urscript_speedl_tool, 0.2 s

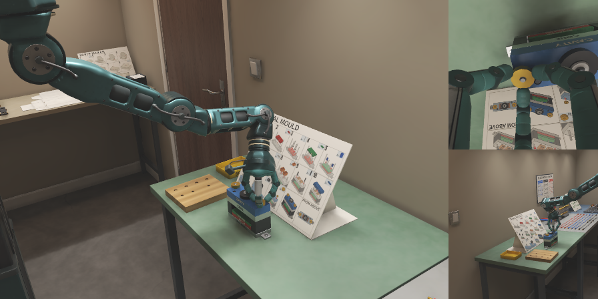R 64 628 1072, 0 100 0, 16 0 99, 27, tips 0 -23 151, 18 11 151, -18 10 151. Base. Camera 746, -3 39 92, 100 7 0

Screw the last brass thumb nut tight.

speedl(in_tool([0.000, 0.001, 0.004, 0.01, -0.01, -1.39]), a=5)
rq_move(211)
set_thumb([0.000, 0.000, 0.000])
set_index([0.000, 0.000, 0.000])
set_middle([-0.001, 0.006, -0.001])
set_base([0.000, 0.000, 0.00])
